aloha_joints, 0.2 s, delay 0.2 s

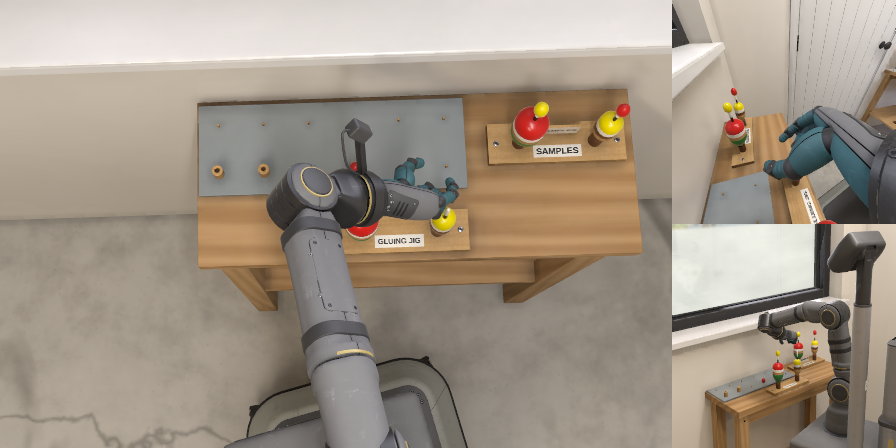R joints -7 4 -9 108 127 -79 -11, 426 -182 187, 48 -50 -72, -75 -65 -4, 20, tips 13 16 104, 13 61 105, 5 37 62. Torso joints 442. Camera 187 6 1318, 18 -5 -98, -27 -96 -1
[-0.116, 0.063, -0.156, 1.888, 2.210, -1.382, -0.193, 0.25, 0.013, 0.016, 0.104, 0.013, 0.061, 0.105, 0.005, 0.037, 0.062, 0.442]

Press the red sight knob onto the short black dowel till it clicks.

[-0.169, 0.400, -0.109, 1.584, 2.287, -1.501, -0.086, 0.21, 0.013, 0.018, 0.104, 0.013, 0.060, 0.105, 0.005, 0.037, 0.062, 0.442]
